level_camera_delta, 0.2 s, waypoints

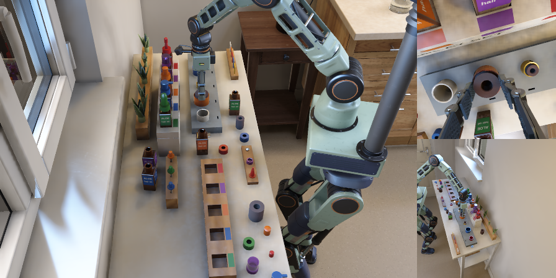R -24 982 1284, 0 100 0, -7 0 100, 51. Base. Camera 1067, 0 69 72, 100 0 0

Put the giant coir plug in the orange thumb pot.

R500500500500500500496 B500500500
